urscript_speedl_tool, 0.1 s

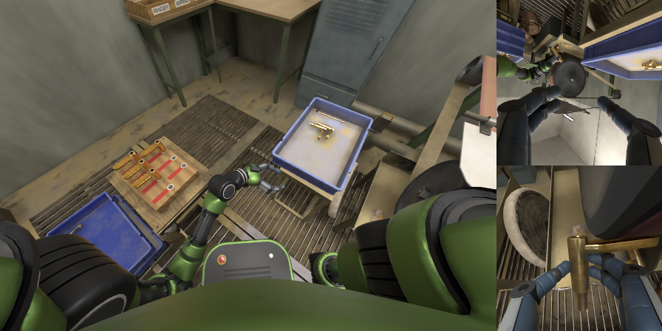R 634 799 148, 42 74 51, 78 -1 -62, 20, tips 0 -19 145, 12 19 146, -12 18 146. L 120 589 303, 94 35 1, -2 3 100, 52, tips 0 35 145, 12 -34 146, -12 -34 147. Base. Head -4 58. Camera 1284, 0 85 53, 100 0 0

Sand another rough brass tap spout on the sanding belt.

speedl(in_tool([-0.065, -0.191, -0.010, 0.00, 0.00, 0.00]), a=5) # right
rq_move(243) # right
set_thumb([0.000, -0.020, 0.020]) # right
set_index([0.000, 0.020, 0.010]) # right
set_middle([0.000, 0.020, 0.010]) # right
speedl(in_tool([0.007, 0.036, -0.010, -0.17, 0.27, 0.14]), a=5) # left
rq_move(149) # left
set_thumb([0.000, 0.000, 0.000]) # left
set_index([0.000, 0.000, 0.000]) # left
set_middle([0.000, 0.000, 0.000]) # left
set_base([0.000, 0.000, 0.00])
set_head([0.00, 0.00])
